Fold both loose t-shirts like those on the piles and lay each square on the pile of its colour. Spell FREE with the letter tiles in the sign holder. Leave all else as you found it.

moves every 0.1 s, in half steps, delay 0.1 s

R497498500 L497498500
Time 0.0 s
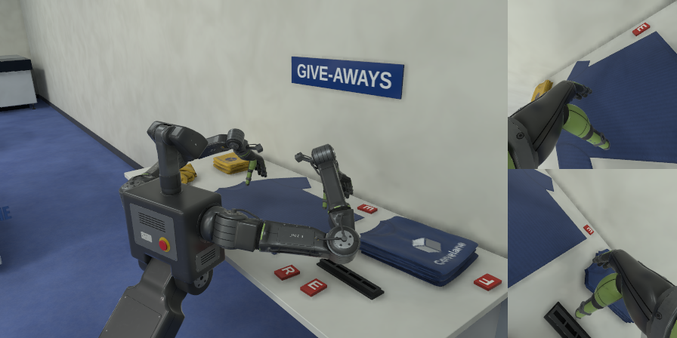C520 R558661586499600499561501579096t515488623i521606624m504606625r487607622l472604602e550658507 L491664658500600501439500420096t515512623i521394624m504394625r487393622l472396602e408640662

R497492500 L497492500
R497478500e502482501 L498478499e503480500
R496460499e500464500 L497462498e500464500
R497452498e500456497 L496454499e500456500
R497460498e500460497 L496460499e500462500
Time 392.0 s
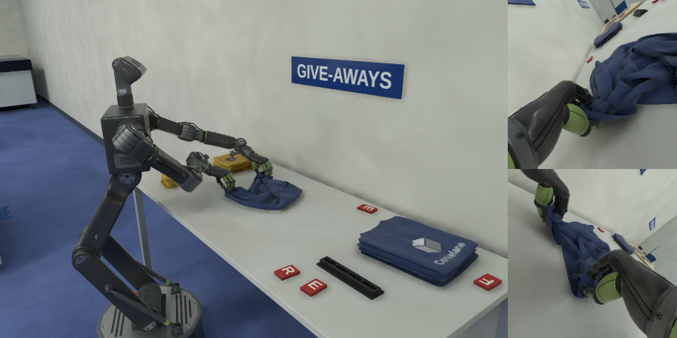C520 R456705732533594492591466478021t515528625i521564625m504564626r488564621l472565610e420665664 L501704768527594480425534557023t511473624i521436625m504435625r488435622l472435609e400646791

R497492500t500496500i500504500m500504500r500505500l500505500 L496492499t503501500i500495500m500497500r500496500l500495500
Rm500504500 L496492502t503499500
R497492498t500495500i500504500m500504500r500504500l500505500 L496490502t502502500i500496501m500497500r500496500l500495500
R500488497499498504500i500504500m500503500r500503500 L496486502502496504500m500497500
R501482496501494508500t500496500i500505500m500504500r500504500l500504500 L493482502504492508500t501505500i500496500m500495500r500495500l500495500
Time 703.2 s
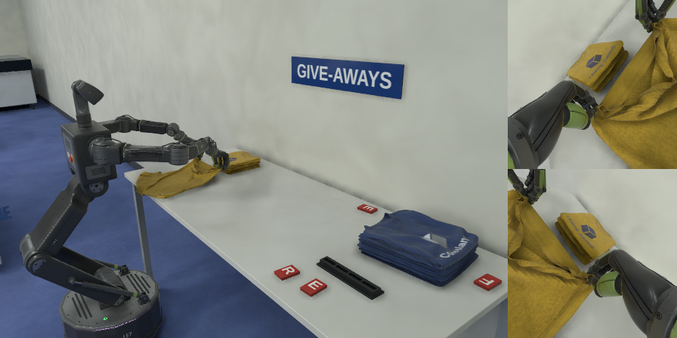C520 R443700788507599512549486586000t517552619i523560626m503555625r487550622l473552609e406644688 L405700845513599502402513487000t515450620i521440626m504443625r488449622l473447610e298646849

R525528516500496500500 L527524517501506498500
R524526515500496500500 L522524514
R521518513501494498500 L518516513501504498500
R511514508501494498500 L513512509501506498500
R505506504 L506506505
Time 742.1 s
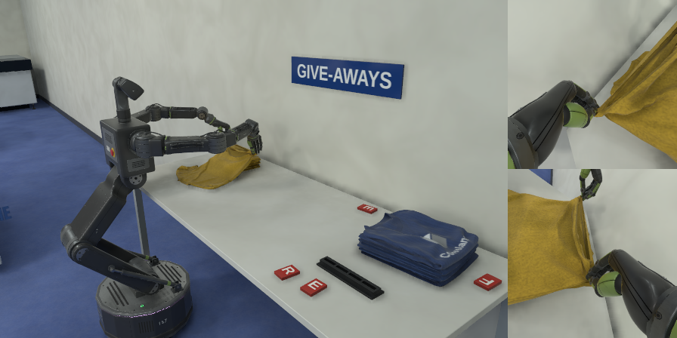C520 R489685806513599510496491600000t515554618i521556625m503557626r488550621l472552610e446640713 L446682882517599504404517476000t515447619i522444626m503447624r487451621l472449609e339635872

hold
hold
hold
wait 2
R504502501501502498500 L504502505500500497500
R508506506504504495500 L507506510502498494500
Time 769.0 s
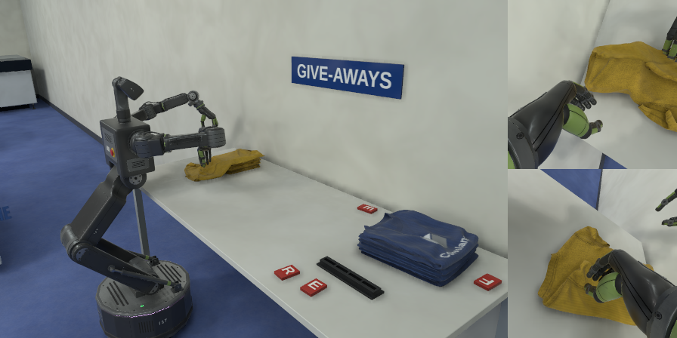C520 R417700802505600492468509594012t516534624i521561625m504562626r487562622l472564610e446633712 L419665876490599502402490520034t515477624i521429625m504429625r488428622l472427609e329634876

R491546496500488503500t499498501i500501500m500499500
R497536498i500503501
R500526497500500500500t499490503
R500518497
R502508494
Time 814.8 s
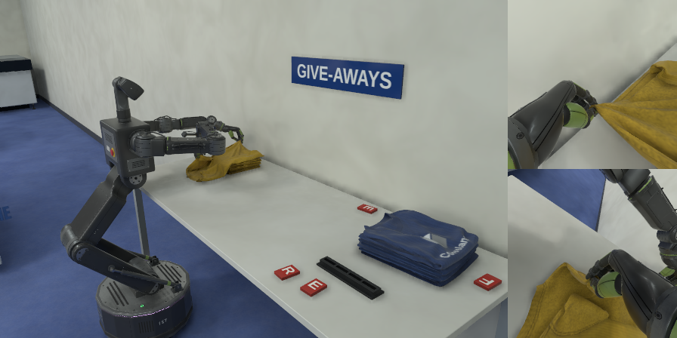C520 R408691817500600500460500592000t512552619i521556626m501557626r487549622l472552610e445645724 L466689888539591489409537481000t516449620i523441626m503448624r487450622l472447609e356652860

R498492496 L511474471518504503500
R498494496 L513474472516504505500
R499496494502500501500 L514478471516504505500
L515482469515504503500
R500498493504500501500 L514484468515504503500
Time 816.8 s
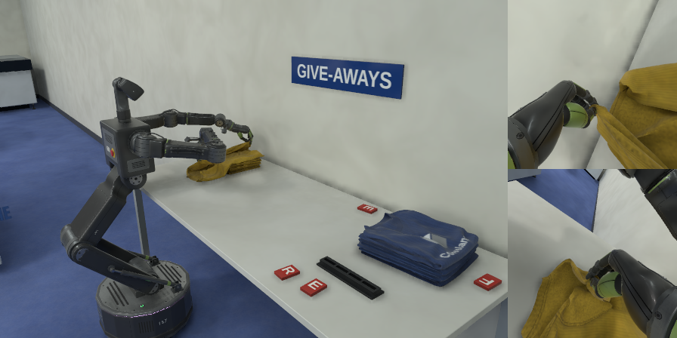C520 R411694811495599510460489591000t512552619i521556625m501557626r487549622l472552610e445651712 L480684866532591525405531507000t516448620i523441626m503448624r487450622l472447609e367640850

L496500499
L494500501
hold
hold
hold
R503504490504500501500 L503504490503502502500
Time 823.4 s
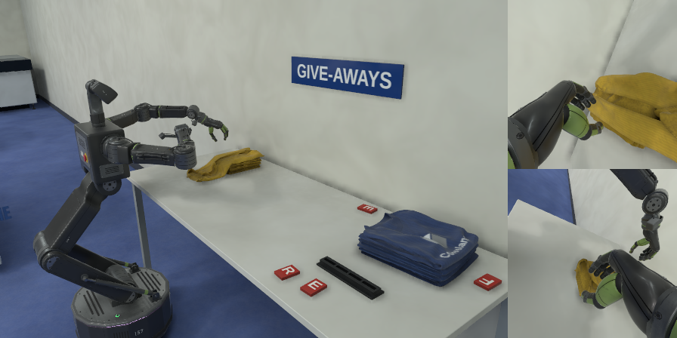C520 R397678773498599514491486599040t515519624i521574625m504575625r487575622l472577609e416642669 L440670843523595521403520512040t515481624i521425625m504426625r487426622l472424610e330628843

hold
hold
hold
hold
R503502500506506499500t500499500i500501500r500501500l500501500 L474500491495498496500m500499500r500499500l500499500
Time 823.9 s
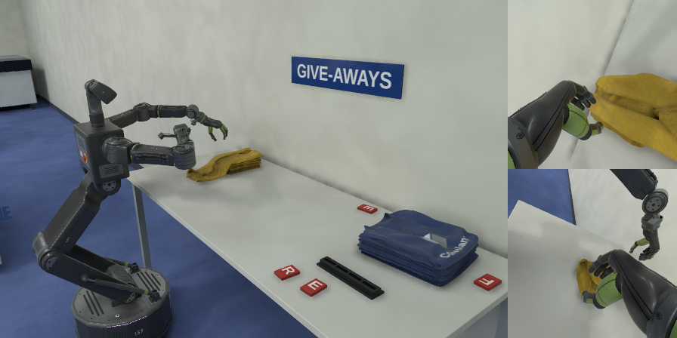C520 R396677773499599514491486599040t515519624i521574625m504575625r487575622l472577609e416641669 L439670843523595522403521512040t515481624i521425625m504426625r487426622l472424610e329628843

R508506499510514500500m500501500 L449504482493496492500t500501500i500499500r500498500l500498500
R511508498510518500500i500501500 L431506476492496491500
R514510498511518498500t500499500i500501500m500502500r500501500l500501500 L424508472489498492500t500502500i500499500m500499500
R518514499513516499500i500501500m500501500 L418512470489496492500i500499500
R520516500513516499500t500498500i500501500m500501500r500501500l500502500 L418516467489496492500i500499500m500499500r500499500l500499500e431510533
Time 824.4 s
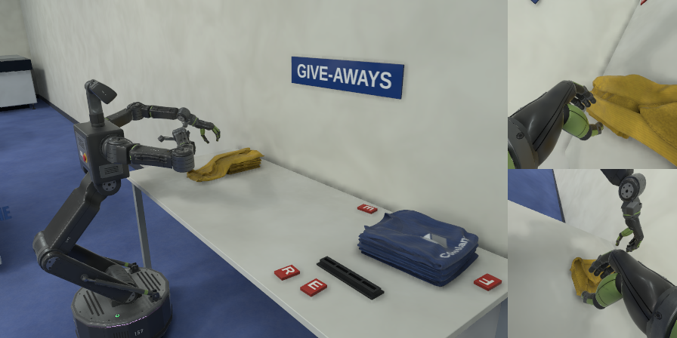C520 R399679773501598522502478598042t515519624i521575625m504576625r487576622l472578609e415644665 L427671838528595516404527508042t515482624i521425625m504425625r487424622l472422610e317628852

R519516501511516498500i500501500 L422516465490496493500i500499500m500499500
R519516501511516498500 L426518463490496493500
R520518503511518498500 L432526460490496493500
R521520505510518497500 L437532461493498492500
R520522507510518497500 L440540461493498492500
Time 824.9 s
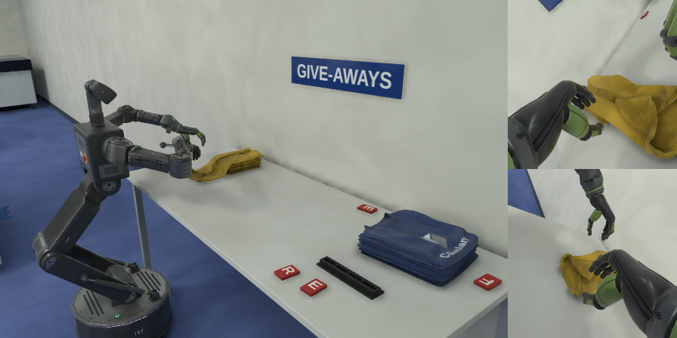C520 R405684774506595531517468593045t515517624i521577625m504577625r487577622l472580609e413649661 L407677828536593509407536501045t515483624i521423625m504423625r487423622l472421610e300634859

R521526508510518497500 L440546461493498492500
R521526505510516497500 L444548461493498492500e468546504
R520524507511516495500 L449546465493496492500e472540501
R516520505511518495500 L457540471493496492500e473540500
R510516503510518497500 L467530478495498494500
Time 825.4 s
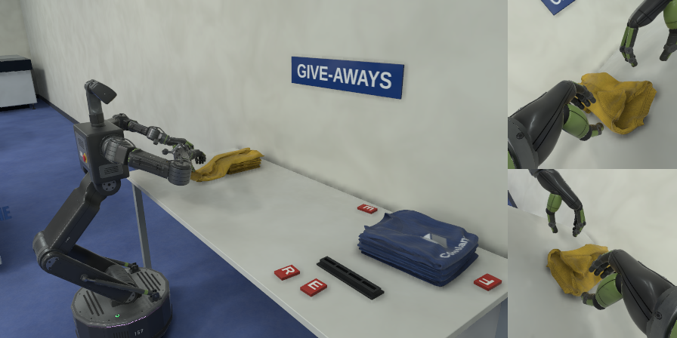C520 R411691776514591538530459586045t515517624i521577625m504577625r487577622l472580609e411658661 L392689817543590505410543496045t515483624i521423625m504423625r487423622l472421610e290646861

R504508501507510498500 L481514489
L494504495498500499500
hold
hold
hold
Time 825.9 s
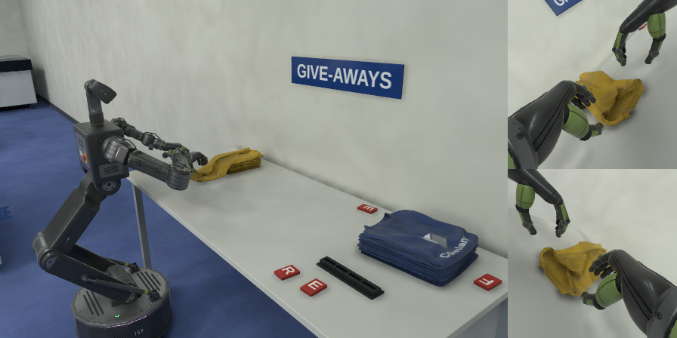C520 R413693777519589542536454581045t515517624i521577625m504577625r487577622l472580609e410662661 L388693814546589503411546494045t515483624i521423625m504423625r487423622l472421610e286651861

hold
R500498500 L500498500
hold
hold
R498498499
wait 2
R502512507500508500500t500498500i500502500m500502500r500502500l501501500 L507510500500492500500t500503500i500497500m500497500r500497500l500497500
R507524518500516500500t500497500i500504500m500504500r500504500l501503500 L516520499500482500500t500506500i500494500m500494500r500494500l500494500
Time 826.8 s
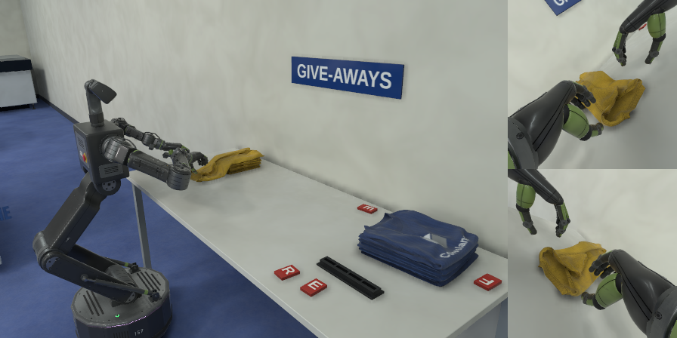C520 R413693777519589542536454581045t515517624i521577625m504577625r487577622l472580609e410662661 L388693814545589503411546494045t515483624i521423625m504423625r487423622l472421610e286651861

R508530523500520500500i500503500m500503500 L520526500500480500500
R508528523500520500500t500497500i500503500m500503500r500504500l500503500 L519526501500480500500t501505500i500495500m500496500r500495500l500495500
R506528522500518500500 L517526500500480500500t501504500i500496500m500497500r500496500
R505528521500516500500 L516524499500480500500t500504500i500497500m500497500l501497500
R505526514500512500500e498520523 L510522500
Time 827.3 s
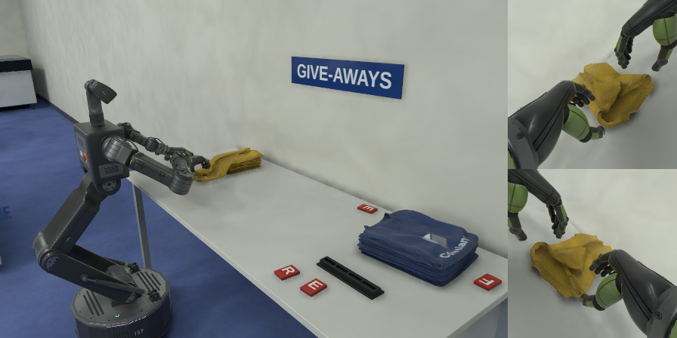C520 R416701782525589538549455574053t514513624i521581625m504581625r487582622l473584609e410672671 L393700815544589510413545479059t515490624i521416625m504416625r487415622l472413610e296659858

R504522505 L504522501t500502500i500498500m500498500r500498500l500499500
R502520501 L500522500i500499500
R497522500t501502500r500495500l500496500 L500520500t500497500i500501500m500501500r500501500l500502500
R500514503497500500500t501506500i500497500m500499500r500493500l500494500 L503512500t500498500i500502500l500500499e506500499
R504504505495500504500t500503500i500496500m500496500r500497500l500497500 L506504502500500503500t500496500i500504500m500504500r500505500l500503500
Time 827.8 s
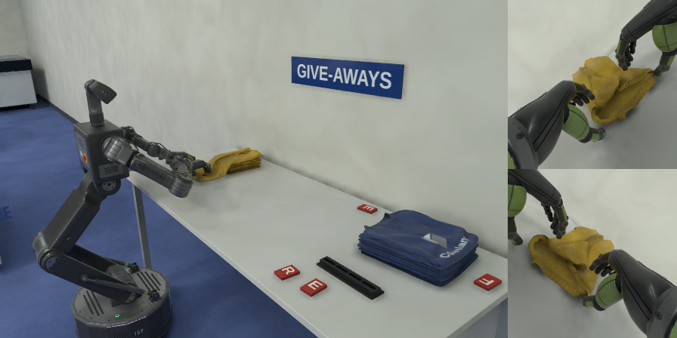C520 R417708784527589536553455572054t515513624i521581625m504582625r487581622l473583609e408676674 L395706815543589513415545475064t515492624i521414625m504414625r487413622l472412610e298664856

R504500508494500505500t501509499i500495499m500497499r500497500l500497500 L508500503499498504500t500491500i500504500m500502500l500503500
R506500509494500505500t500502500i500497500m500496500r500499500l500499500 L508500503t500495500i500504500m500504500r500504500l500505500
R504502508494498505500t500506500i500497500m500498500r500496500l500496500 L509502502499500502500t500492500i500505500r500503500
R504500508495498504500t501514498i500492500m500496500r500496500l500496500 L509502502498500503500t501482497i499511499m500507499r500506500l500506500
R505500506495500504500t500503500i500498500m500499500r500496500l500496500 L508500503499500504500t500498500i500502500m500501500r500506500l500505500
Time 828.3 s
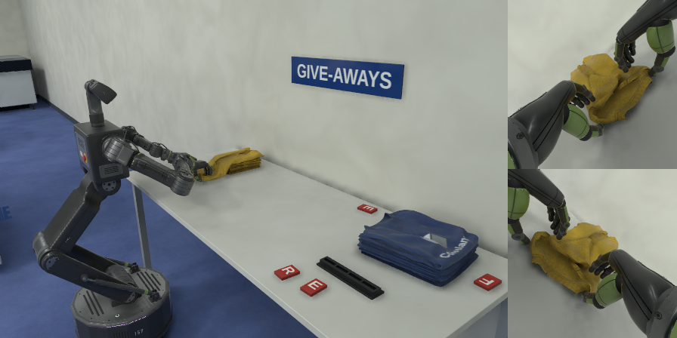C520 R418710786523592531555461574041t515520624i521576625m504577625r487575622l473577609e410675677 L397708816541590512414543474050t515484624i521420625m504419625r487419622l472418609e300663855

R504500505494500505500t501511498i500492499m500495500r500495500l500496500 L506500502t501489498i500508499m500506499r500507500l500507500
Rt499492501i500502500m500498500r500501500l500502500 Lt499509501i500497500m500501500r500499500l500499500
R500498500
L498498499
hold
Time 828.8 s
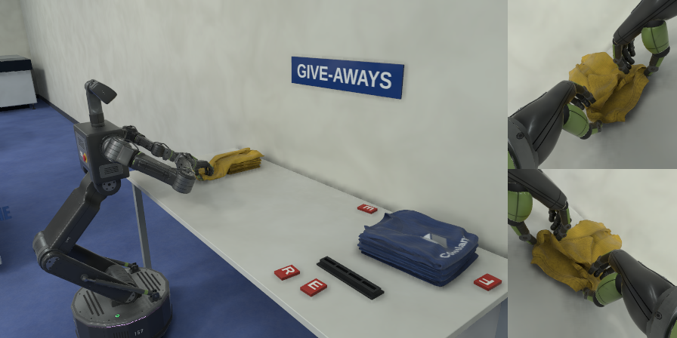C520 R419710787520594528555466576033t515524624i521572625m504573625r487572622l473575609e411673679 L399709817539591512413541474041t515480624i521424625m504424625r487423622l472422609e302662855

hold
hold
R499500502496500502500t500501500r500496500l500496500 L500500500497500508500t500499500r500503500l500503500
R499502502491500506500r500497500 L503504500497500515500
R499502502490500507500t500505500i500498500m500499500r500496500l500495500 L504504501495500516500t501495500i500502500m500501500r500505500l500504500
R502502501490500507500t500501500m500498500r500501500l500501500 L503506500495500516500t501489499i500505500m500502500
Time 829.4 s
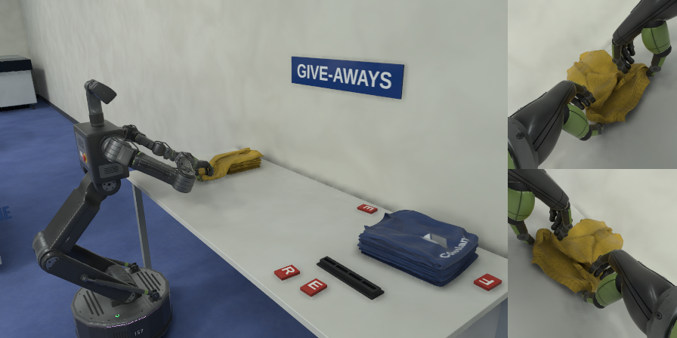C520 R419711787518595525556469577037t515521624i521573625m504573625r487571622l472573609e412673681 L399709817534593511411536473044t515482624i521423625m504423625r487425622l472423609e303661855

R502504501490500507500t500506499i500497500r500498500l500498500 L503506500495500516500t502482497i500509499m500505500l500502500
R499502502491500506500t501513497i500494499m500496499r500497500l500497500 L503504500497502515500t501482496i500510499m500506499r500502500l500503500
R498502499495500504500t502522494i500489498m500494499 L500500500497500508500i500508499m500506499r500504500l500505500
R497500498t502523492i500487497m500493498r500497500l500497500 L497500498t500498500i500504500m500504500r500506500l500506500
Rt501515495m500494499r500497500l500497500 L494500498500500500500t499504502i500501500m500503500r500505500l500505500
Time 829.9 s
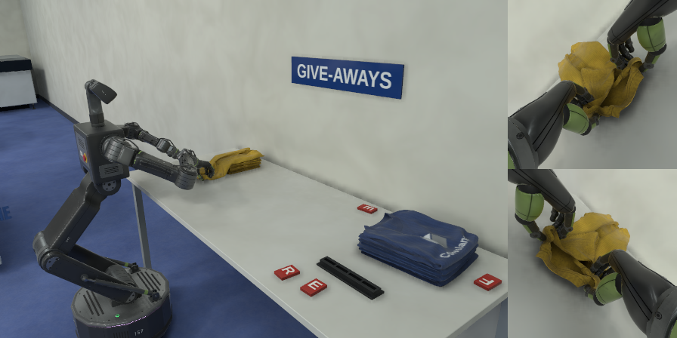C520 R419712788512598517558479579015t516536621i521565624m504568624r487567622l472569609e413671684 L399711817522597506407523472014t516461620i521434624m504430624r487430622l472428609e307657855

R495498496t500505499m500495500r500496500l500496500 L494498498t500503502i500501500m500503500r500504500l500504500
R498500496t500502500i499495499r500496500l500496500 Lt500503501r500503500l500503500
R498500496t500501501r500496500l500496500 L496498499t500500501m500502500r500503500l500503500
R498500496t500501501i500496500r500497500l500497500 L496500499t500494498i500504499m500503500
Rt500503499i500495499m500497499r500497500l500498500 L495500496t501489497i500506499m500504500
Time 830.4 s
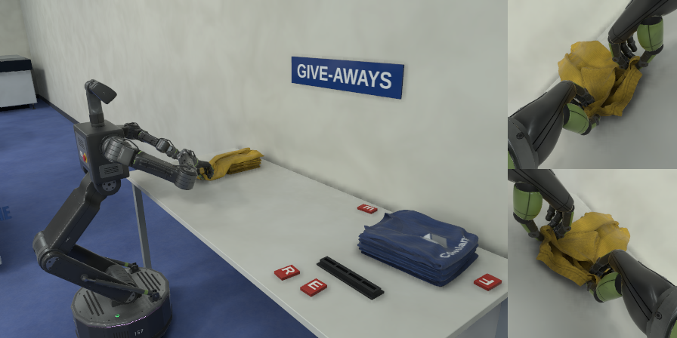C520 R419712787512598517557479579004t516543620i521561624m504563624r487562622l472563609e413671683 L399711817522597506407523472014t516464622i521436624m504434624r487437622l472435609e306658855

R497500498t500505499i500495499l500498500 L495500496t502482492i500511497m500506498r500502500l500501500
R497500498t501507497i500494498m500496499r500498500l500498500 Lt502481492i500511497m500507498r500502500l500502500
R498500496t501514495i500490497m500494499 L496498499t502481491i499513496m501507498r500503500l500503500
R498500496t502518492i499487496m500493498l500499500 L494498498t503477487i499516494m501508497
R496498495t503524487i499483494m500491497r500498500l500499500 Lt503474485i499519493m501510497r500503500l501503500
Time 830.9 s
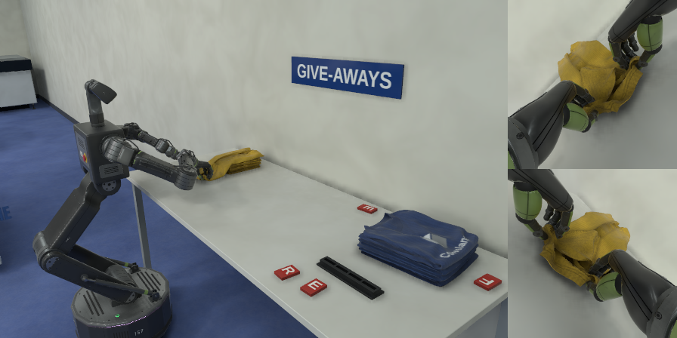C520 R419712787512598517557479579003t516543621i521560624m504561624r487558622l472560609e413671683 L398711816522597506407523472001t517455620i521440624m504439624r487440622l472438609e306658855

Rt504529483i499480491m501489495l500498500 L496500499t504472484i499520492
R498500496t504530482i499479491m501489495r500498500 L496498499t504470482i499522491m500511496r500502500l500502500
R497500498t504531481i498478490m501488495l500498500 L494498498t505469480i500523490m500511495r500502500l500502500
R495500496t504533480i497477490m500487495r500498500 L494498498t505469480i501525490m500512495r500502500l500502500
Rt503533479
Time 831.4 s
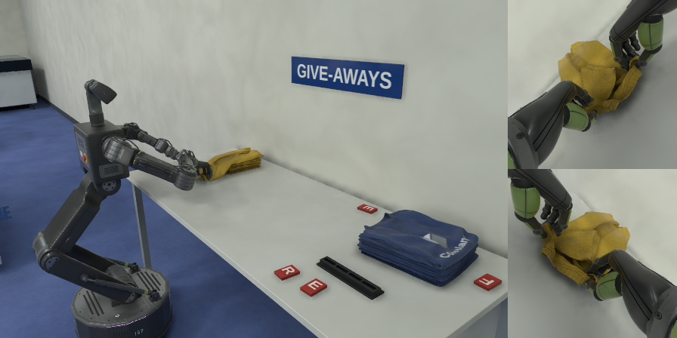C520 R418712786512598517557479579001t518544621i524560625m504560625r487556622l472558609e413671682 L397711816522597506407523472000t516454620i518439625m504441624r487443622l472441609e305658855

Rt504533479i498475489m501486494l500499500 L496500499t506469480r500501500l500501500
Rr500499500 Lt506468479i503526489m501512495r500502500l500501500
Ll500501500
Rt505534478l501499500 Lt505467479l500501500
Rt505534478 Ll500501500
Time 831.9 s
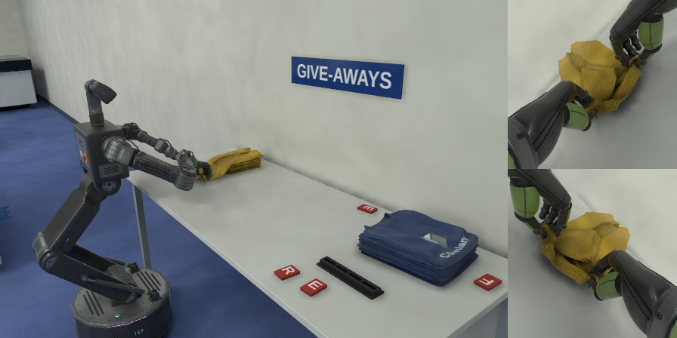C520 R418712786513598517557479579001t516544621i519560625m505559625r487554622l472556609e412671682 L396711816522597506407523472000t518454621i521439625m504442624r487446622l472444609e305658855

hold
Li497527488m500512495r500501500l500501500
Ri501474489
R498498499r500499500 L498498499i497527488
R497490498504500498500m500486494e502494497 L497490500501500496500t503467478m501513494l500501500
R495482496506500495500t505535478l500499500 L496482499503502492500e491492506
R494476495510500493500 L492476497503502490500e492490504
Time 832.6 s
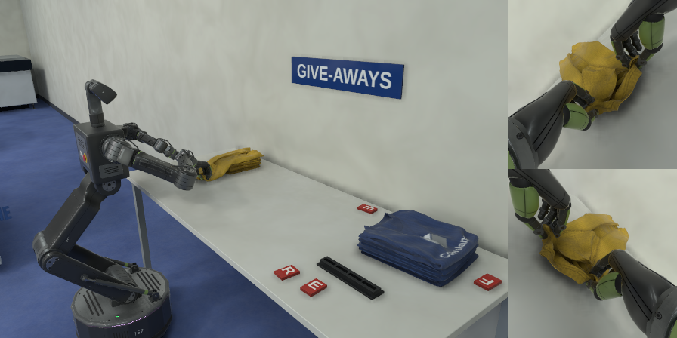C520 R418711785514597519557477579000t516544621i519560625m505559625r487553622l473555609e413670681 L396710816524597507407525472000t518453621i522439626m503444624r487447622l472446609e305658856

R492472497510500493500i500474488r500499500 L492470497503502490500i498528487r500501500
R492472497510502493500m500486493 L491472498503500490500
R491470498510500493500t505535477i499473487m500485493 L491470498503502490500
R490472497508500493500l500499500 L488474499503502490500
R488474496508500493500 L488474499503502490500
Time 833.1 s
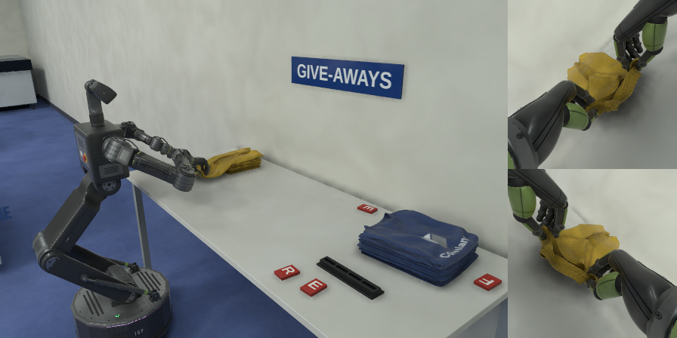C520 R416704785520594528555466576000t518544622i522560626m503558625r487552622l473554609e412671678 L395703816533594509410534475000t518453621i521439626m502444624r487448622l472446609e301656857

R486476495509498494500r500499500 L485476497502502491500
R485476494509498494500 L484476495503502492500
R484478495506498495500t504535477 L484478495503502492500
R484480495506498495500 L484480495502502491500
R488484496506500495500 L487484498503502490500
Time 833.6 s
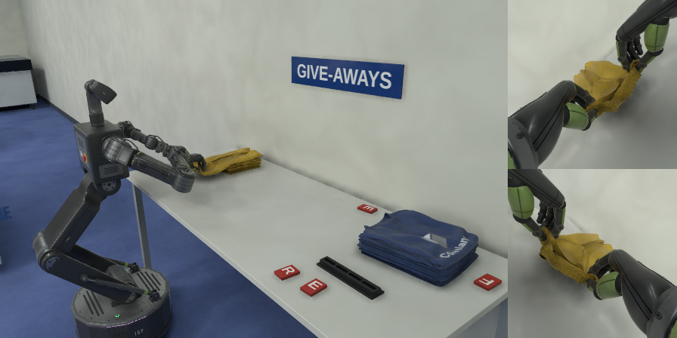C520 R413698784524591534552458574000t518545621i522560626m503556625r487552622l473554609e411671676 L391697815541591510412542477000t518453621i521439626m502444624r487448622l472446609e296656858

R491486496506500495500 L490486497502502491500
R492492497505500496500 L494492498501502496500
L497496498
hold
R500498500
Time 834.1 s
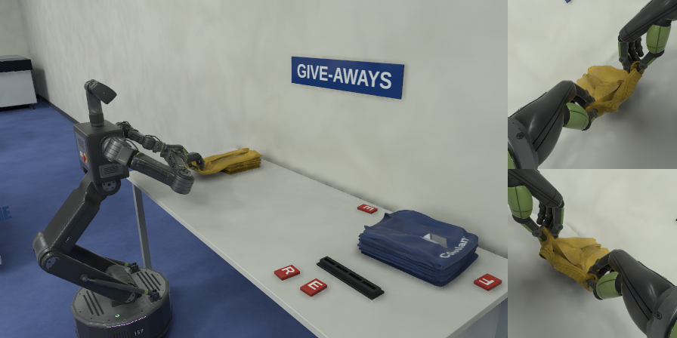C520 R411696784527588538551453572000t518545621i522560626m503556625r487552622l473554609e411672675 L390695815545588511414547479000t518453621i521439626m502444625r487448622l472446609e293657859

hold
hold
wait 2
R502486501500498500500 L503486502
R506472505499498502500 L506474505500502500500
R511462508e515472511 L510464507500502503500e506468505
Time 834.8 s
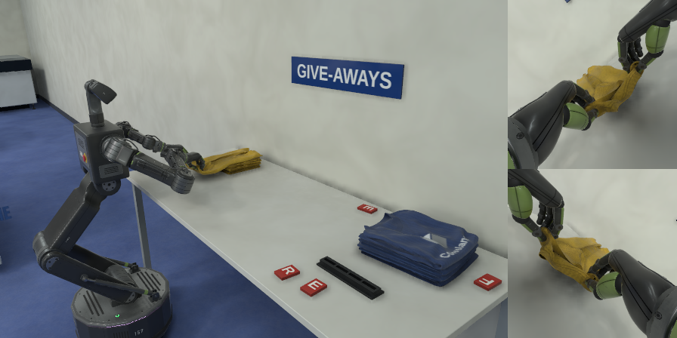C520 R411695784527588538551453572000t518545621i522560626m503556625r487552622l473554609e411672675 L390694815545589511414547479000t518453621i521439626m502444625r487448622l472446609e293656859

R511458508497500500500 L513458509500502503500
R513454509497498500500 L515454511
R515452511499498502500 L516452512499502502500
R515452511499498502500 L516452512500504503500
R515454511 L516454512500504503500
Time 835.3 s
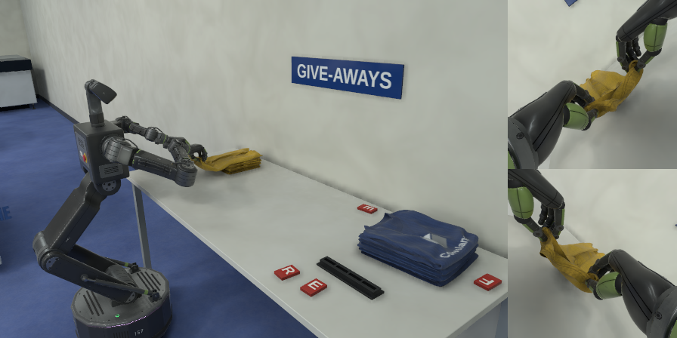C520 R415684787525589537551455574000t518545621i522560626m503556625r487552622l473554609e415664678 L394683818544589509413545480000t518453621i521439626m502444625r487448622l472446609e295648860

R519456511496498502500 L519454514499502504500
R521456513495498504500 L521454513498502506500e513460499
R522454514494496505500 L522456514500504507500
R524454515494496505500 L524456515500504507500
R525454516493496502500 L525456516500504507500
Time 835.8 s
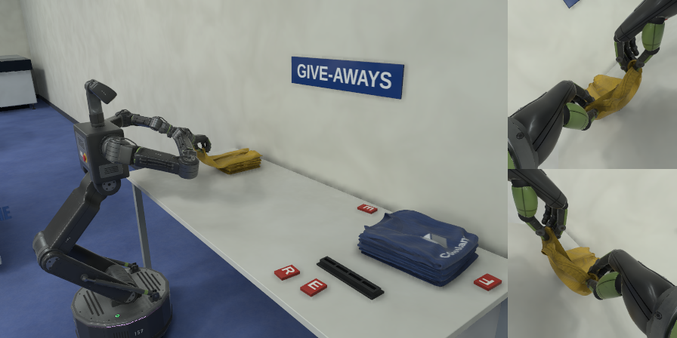C520 R421673791522592534550460577000t518545621i522560626m503556625r487552622l473554609e417656683 L400672821539592508410540483000t518453621i521439626m502444625r487448622l472446609e297639860

R524458518493498502500 L527458517498504509500
R524460518494498505500e507464525 L527460517498502509500
R526462519494496505500 L527464517500502507500
R530466520495496504500 L530468520500504507500
R532470521493496502500 L533468522500504507500
